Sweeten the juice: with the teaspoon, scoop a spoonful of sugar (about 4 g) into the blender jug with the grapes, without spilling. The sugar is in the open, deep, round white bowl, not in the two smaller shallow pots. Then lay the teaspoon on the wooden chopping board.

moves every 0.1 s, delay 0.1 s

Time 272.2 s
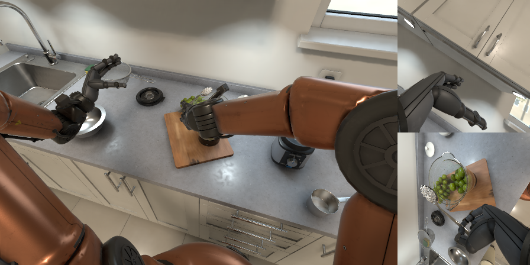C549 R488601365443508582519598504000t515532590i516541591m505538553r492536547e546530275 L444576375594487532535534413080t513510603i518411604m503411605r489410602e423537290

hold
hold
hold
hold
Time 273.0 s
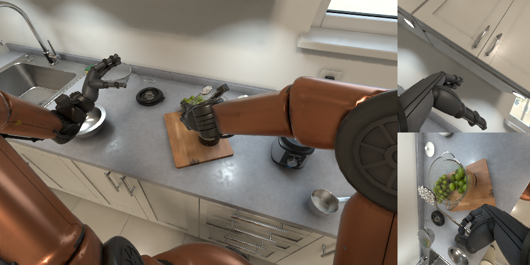C549 R488601365443508582519598503000t514532590i516541591m505538553r492536547e546530275 L444576375594487532535534413080t513510603i518411604m503411605r489410602e423537290

R501498501495500505500
R502498501493500507500
R503498502490500509500
R503497502488500511500
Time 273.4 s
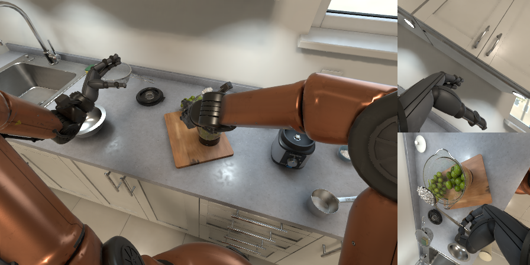C549 R488600365442510581510599495000t514532590i516541591m505538553r492536547e550531276 L444576375594487532535534413080t513510603i518411604m503411605r489410602e423537290

R503496502487500512500
R502495501487500513500
R502496501487500513500
R502496502488500513500
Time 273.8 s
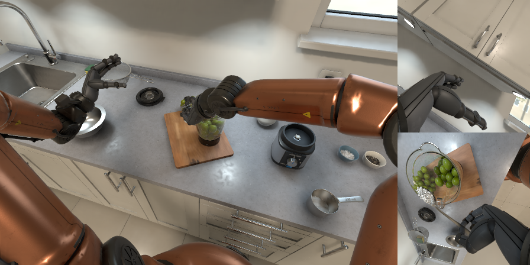C549 R490599366441516579492596475000t514532590i516541591m505538553r492536547e567541283 L444576375594487532535534413080t513510603i518411604m503411605r489410602e423537290

R503496503488500513500
R504495503487500512500
R505495504488500512500e520529512
R505495505488500513500e520533513
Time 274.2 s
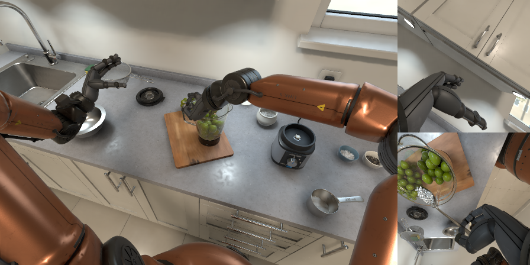C549 R491597367437519576475587457000t514532590i516541591m505538553r492536547e576551289 L444576375594487532535534413080t513510603i518411604m503411605r489410602e423537290

R507496506488500514500e517534513
R507495506488499514500e514534511
R507495506488499513500e511536511
R507496507488500513500e508534510
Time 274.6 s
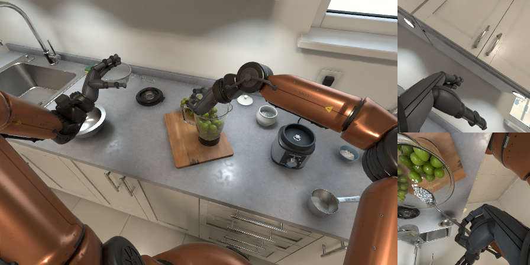C549 R494595370433520572459570442000t514532590i516541591m505538553r492536547e584565294 L444576375594487532535534413080t513510603i518411604m503411605r489410602e423537290

R508497508488500513500e505533509
R509497508488500513500t503513493e503532508
R509498508488500513500e501531507
R509498508489500513500e499531507
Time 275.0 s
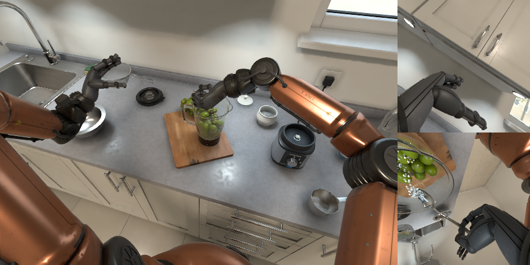C549 R497593373429519568447549431000t514532590i516541591m505538553r492536547e586580298 L444576375594487532535534413080t513510603i518411604m503411605r489410602e423537290

R508498508490500512500e497529506
R507498507491500510500e494524507
R505499505493500507500e496517503
R503500503495500505500e497511502
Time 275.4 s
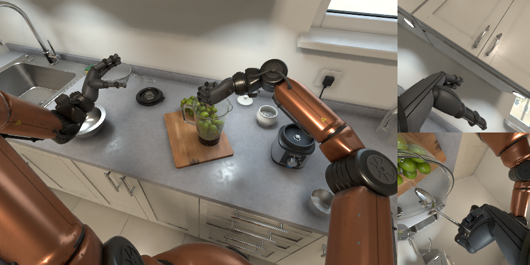C549 R500593376426518565441531425000t514532590i516541591m505538553r492536547e585592301 L444576374594487532535534413080t513510603i518411604m503411605r489410602e423537290

hold
hold
hold
hold
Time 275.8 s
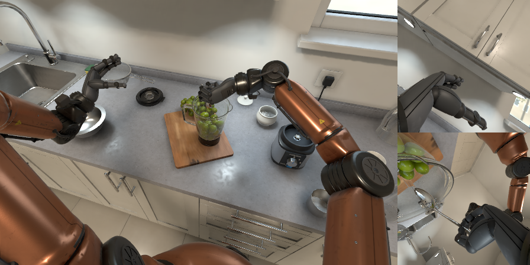C549 R501593377426517565440524424000t514532590i516541591m505538553r492536547e584595302 L444576375594487532535534413080t513510603i518411604m503411605r489410602e423537290

hold
hold
hold
hold
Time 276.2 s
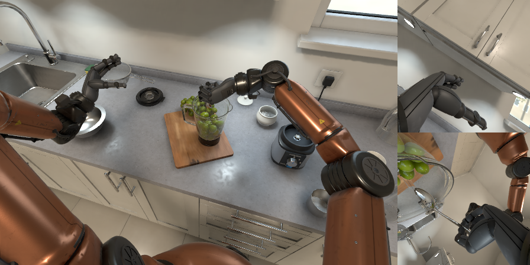C549 R501593377426517565440525424000t514532590i517541591m505538553r492536547e584595302 L444576375594487532535534413080t513510603i518411604m503411605r489410602e423537290

hold
hold
hold
hold
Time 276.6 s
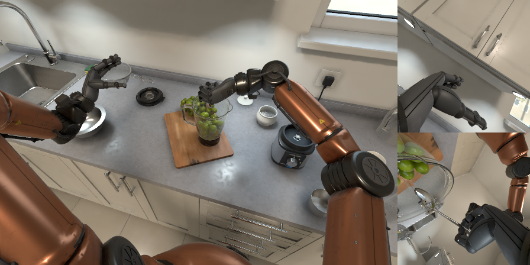C549 R501593377426517565440525424000t514532590i516541591m505538553r492536547e584595302 L444576375594487532535534413080t513510603i518411604m503411605r489410602e423537290

hold
hold
hold
hold
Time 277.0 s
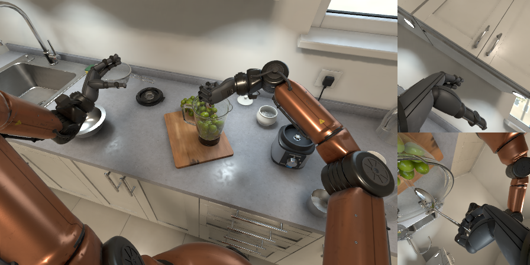C549 R501593377426517565440525424000t514532590i517541591m505538553r492536547e584595302 L444576375594487532535534413080t513510603i518411604m503411605r489410602e423537290

hold
hold
hold
hold
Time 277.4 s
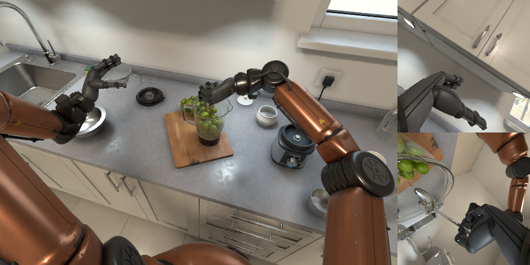C549 R501593377426517565440525424000t514532590i516541591m505538553r492536547e584595302 L444576375594487532535534413080t513510603i518411604m503411605r489410602e423537290

hold
hold
hold
hold
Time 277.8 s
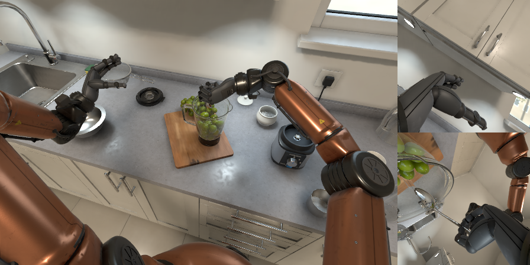C549 R501593377426517565440525424000t514532590i516541591m505538553r492536547e584595302 L444576375594487532535534413080t513510603i518411604m503411605r489410602e423537290

hold
hold
hold
hold
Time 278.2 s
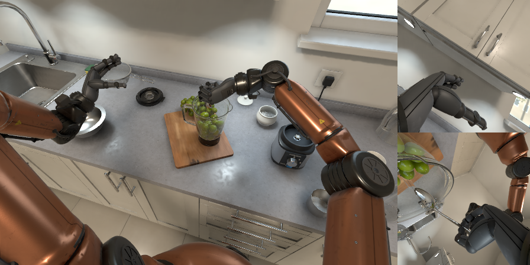C549 R501593377426517565440525424000t514532590i516541591m505538553r492536547e584595302 L444576375594487532535534413080t513510603i518411604m503411605r489410602e423537290

hold
hold
hold
hold
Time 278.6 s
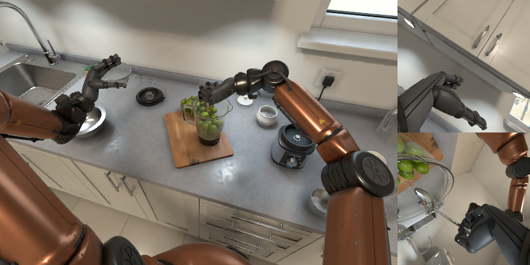C549 R501593377426517565440525424000t514532590i516541591m505538553r492536547e584595302 L444576375594487532535534413080t513510603i518411604m503411605r489410602e423537290

hold
hold
hold
hold
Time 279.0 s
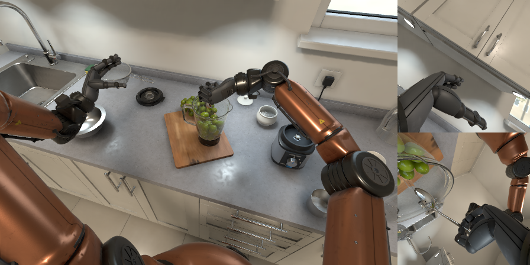C549 R501593377426517565440525424000t514532590i516541591m505538553r492536547e584595302 L444576375594487532535534413080t513510603i518411604m503411605r489410602e423537290

hold
hold
hold
hold
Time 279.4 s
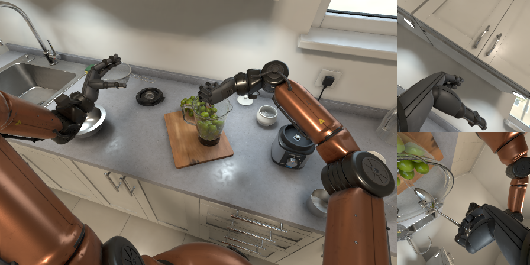C549 R501593377426517565440525424000t514532590i516541591m505538553r492536547e584595302 L444576375594487532535534413080t513510603i518411604m503411605r489410602e423537290

hold
hold
hold
hold
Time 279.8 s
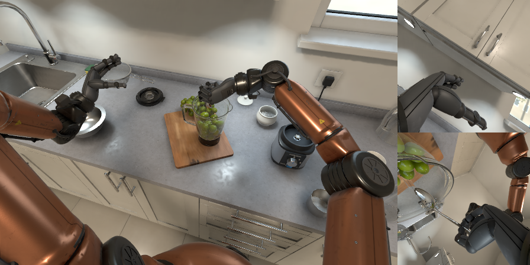C549 R501593377426517565440525424000t514532590i516541591m505538553r492536547e584595302 L444576375594487532535534413080t513510603i518411604m503411605r489410602e423537290

hold
hold
hold
hold
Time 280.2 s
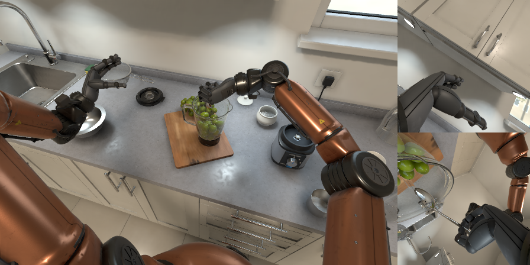C549 R501593377426517565440525424000t514532590i516541591m505538553r492536547e584595302 L444576375594487532535534413080t513510603i518411604m503411605r489410602e423537290

hold
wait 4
Rt504514493i503487490
hold
hold
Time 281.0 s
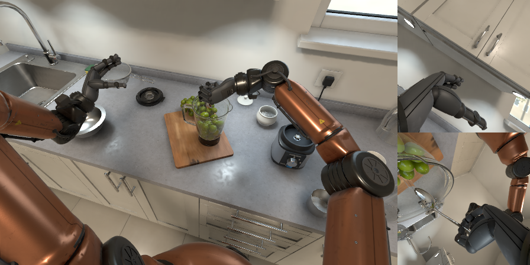C549 R501593377426517565440525424000t514532590i516541591m505538553r492536547e584595302 L444576375594487532535534413080t513510603i518411604m503411605r489410602e423537290

hold
hold
hold
hold
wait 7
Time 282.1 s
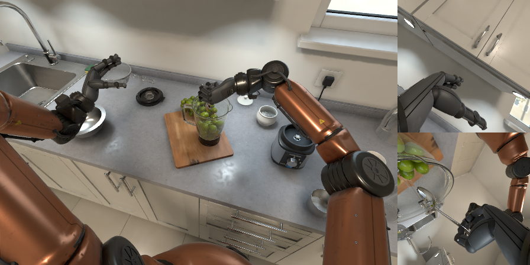C549 R501593377426517565440525424000t515532590i516541591m505538553r492536547e584595302 L444576375594487532535534413080t513510603i518411604m503411605r489410602e423537290

hold
R500493499
R499486498t503512493i503488491
R495480494500499499500e495494503
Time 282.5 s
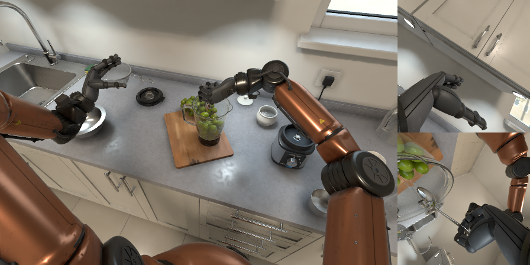C549 R501592377426517565440525424000t515532590i516541591m505538553r492536547e584594302 L444576375594487532535534413080t513510603i518411604m503411605r489410602e423537290

R490475488499497498500t502511494i502489492e492493504
R483474480498494496500
R478476473498492494500
R475483470499491492500i502490492
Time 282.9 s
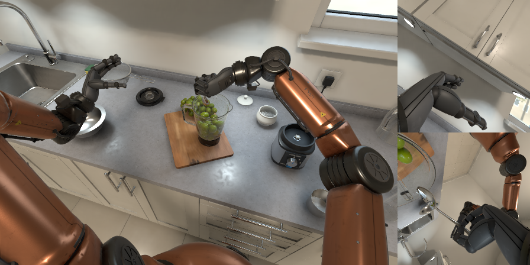C549 R497582371423521561444525421000t515532590i517541591m505538553r492536547e581590303 L444576374594487532535534413080t513510603i518411604m503411605r489410602e423537290

R476492471499489491500
R480502476499487490500
R484510482500487489500
R488516486501486488500
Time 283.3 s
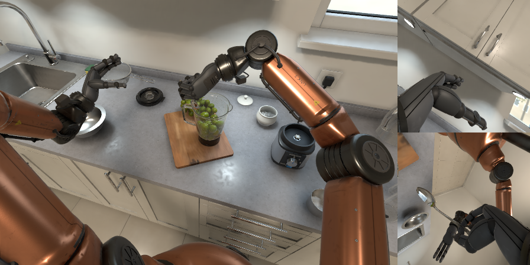C549 R487579359418532547462531413000t515532590i517541591m505538553r492536547e575582304 L444576375594487532535534413080t513510603i518411604m503411605r489410602e423537290

R489519487501486487500
R489520487500486488500
R489520488501486488500
R490520488501486488500
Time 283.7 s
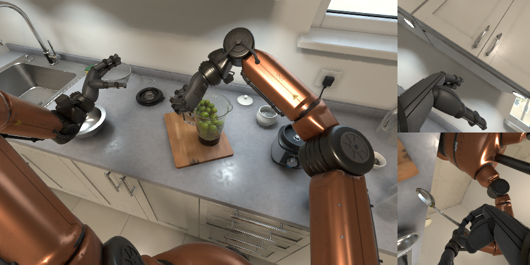C549 R482587353417547530487536408000t515532590i517541591m505538553r492536547e566580307 L444576375594487532535534413080t513510603i518411604m503411605r489410602e423537290

R490521488501486487500t502510495i502490493
R490521488502486487500
R490520489502486488500
R492520490503486489500
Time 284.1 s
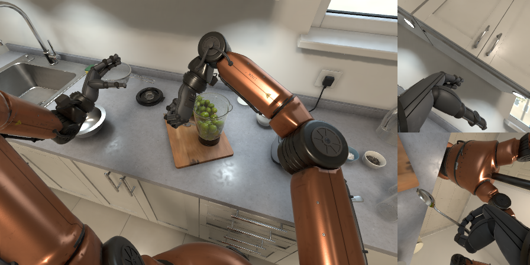C549 R477597347423562514514538409000t515532590i516541591m505538553r492536547e554578308 L444576375594487532535534413080t513510603i518411604m503411605r489410602e423537290

R493520492505486489500
R494520493507486490500
R495520493508486490500
R496521494508486490500
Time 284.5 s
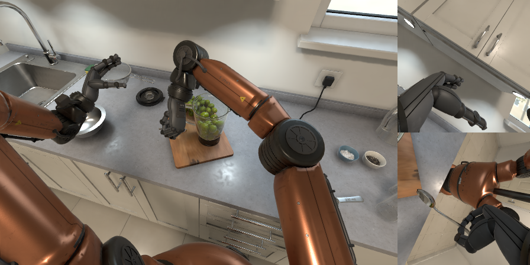C549 R475605343430572504536540416000t515532590i516541591m505538553r492536547e544578309 L444576375594487532535534413080t513510603i518411604m503411605r489410602e423537290

R496520494508486491500
R495520493508486491500
R495521493508486491500
R495521494508486490500e488496496
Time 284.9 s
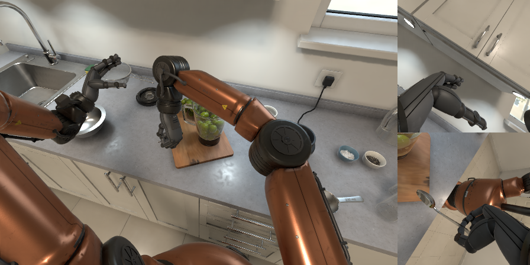C549 R473616340442582499561543433000t515532590i516541591m505538553r492536547e539578308 L444576375594487532535534413080t513510603i518411604m503411605r489410602e423537290

R496520494508487490500e488493496
R497520496508487491500e489498498
R498521499508486492500e491503499
R501522504509486493500
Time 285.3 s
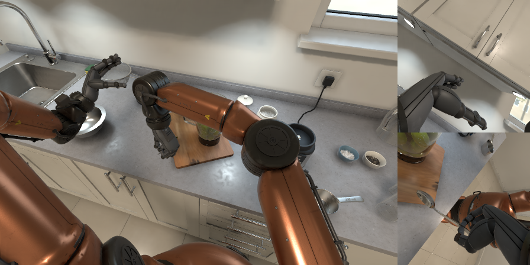C549 R472626338455589499579539453000t515532590i516541591m505538553r492536547e534577307 L444576375594487532535534413080t513510603i518411604m503411605r489410602e423537290

R505522510509487494500
R508522516510488495500
R510523520510489496500
R512524522510489497500
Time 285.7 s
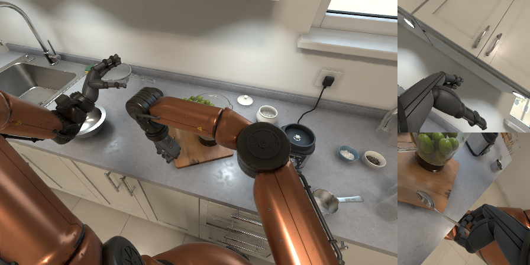C549 R473636342463593503590537475000t515532590i516541591m505538553r492536547e532579308 L444576375594487532535534413080t513510603i518411604m503411605r489410602e423537290

R512524523510488497500
R511524523509488497500
R510523521509489497500
R509522519508491497500
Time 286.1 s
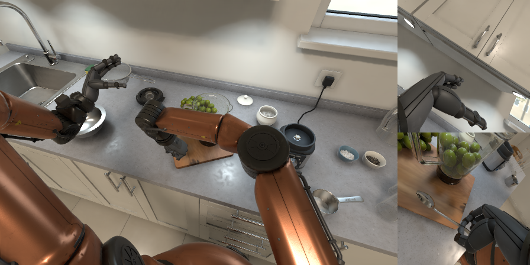C549 R478647353466594510594534496000t515532590i516541591m505538553r492536547e533583309 L444576375594487532535534413080t513510603i518411604m503411605r489410602e423537290

R507520517506493498500
R505517513504495499500
R503514508503497500500
R501509504
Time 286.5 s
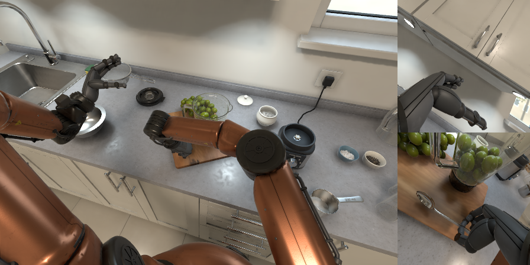C549 R481656360468594515595531510000t515532590i516541591m505538553r492536547e534587309 L444576375594487532535534413080t513510603i518411604m503411605r489410602e423537290

R500505502
hold
R500500500
hold
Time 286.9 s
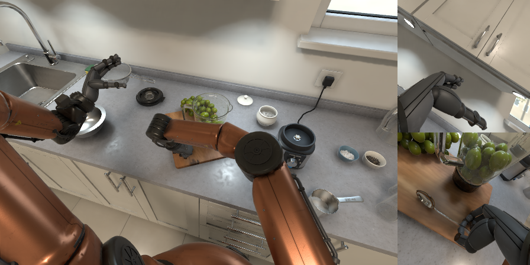C549 R482659362467593515594531512000t515532590i516541591m505538553r492536547e534589310 L444576375594487532535534413080t513510603i518411604m503411605r489410602e423537290

hold
hold
hold
hold
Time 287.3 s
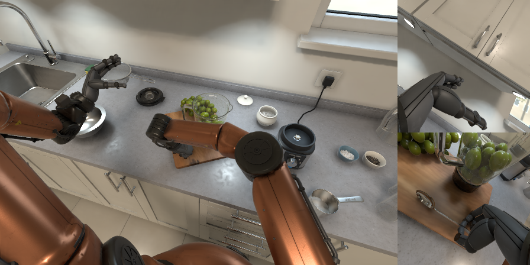C549 R482659362467593516594531511000t515532590i516541591m505538553r492536547e534588310 L444576375594487532535534413080t513510603i518411604m503411605r489410602e423537290

hold
hold
hold
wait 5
R500500500
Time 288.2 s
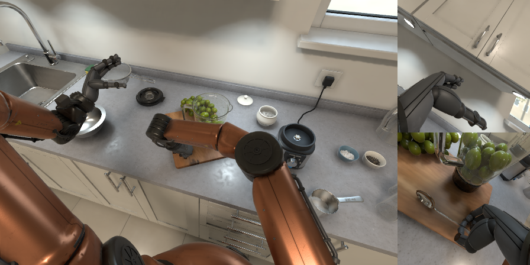C549 R482659362467593516594531511000t515532590i516541591m505538553r492536547e534588310 L444576375594487532535534413080t513510603i518411604m503411605r489410602e423537290

R500501500
R500503500
R500505500
R500505500
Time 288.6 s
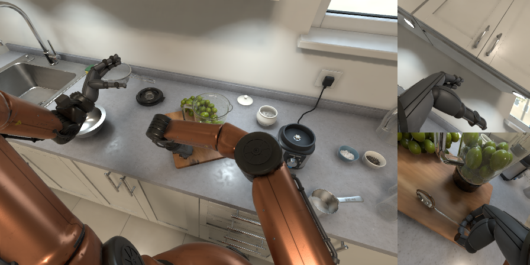C549 R482659362467593516594531511000t515532590i516541591m505538553r492536547e534589310 L444576375594487532535534413080t513510603i518411604m503411605r489410602e423537290

R500499500
hold
hold
R500500499
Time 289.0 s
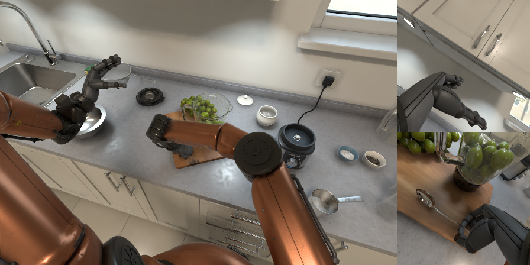C549 R482660362467593516594531511000t515532590i516541591m505538553r492536547e533589310 L444576374594487532535534413080t513510603i518411604m503411605r489410602e423537290

hold
hold
Rt501508496i501493495
Rt500503499i500497499
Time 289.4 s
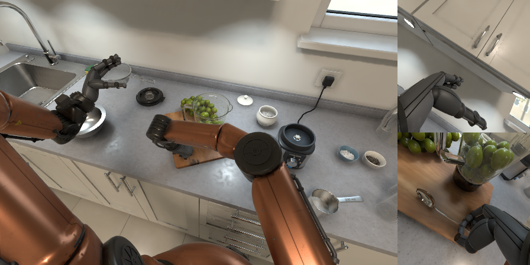C549 R482660362467593516594531511000t515532590i516541591m505538553r492536547e534589310 L444576375594487532535534413080t513510603i518411604m503411605r489410602e423537290

Rt500499500i500501500
Rt500497500i499503501
Rt501495500i500505500
Rt499484499i498521499m500498503r500499503
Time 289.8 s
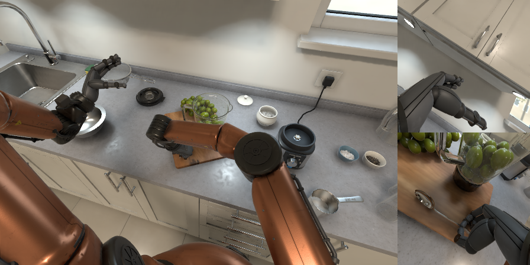C549 R482660362467593516594531511000t514530591i516542591m505538553r492536547e534589310 L444576375594487532535534413080t513510603i518411604m503411605r489410602e423537290

Rt499483500i497525499m500499503r500498505
Rt499490499i497525498m500499506r500498506
Rt500499500i497518499m500500505r500499505
Ri498512500m500500505
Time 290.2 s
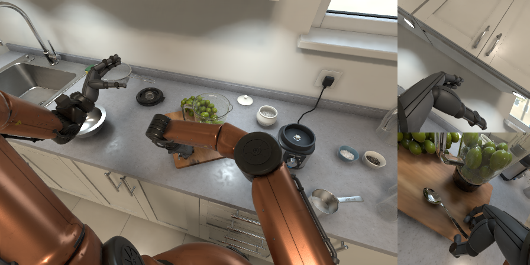C549 R481659362468593516594531512022t514514590i514561589m505537556r492534552e533589310 L444576375594487532535534413080t513510603i518411604m503411605r489410602e423537291

Rm500500504r500500502
Ri499504502
Ri499503503
Ri499501504
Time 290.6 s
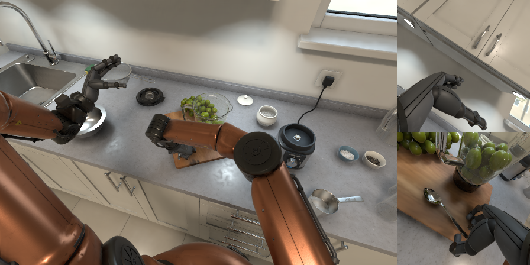C549 R481659362468593516594531512023t514517591i513568588m505536562r492534555e533589310 L444576375594487532535534413080t513510603i518411604m503411605r489410602e423537291

Ri499500505
Ri499500505
Ri499500504
Ri499499503
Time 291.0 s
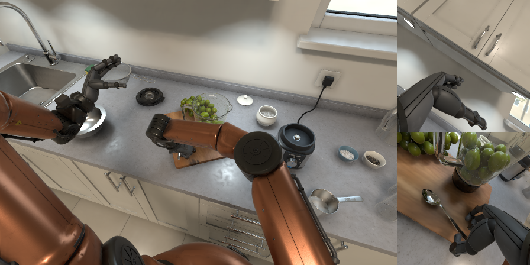C549 R482658362468593516595530511022t514517591i513566591m505536562r492534555e533588310 L444576375594487532535534413080t513510603i518411604m503411605r489410602e423537291

hold
Ri500499502
Ri500498502
hold
Ri500498502
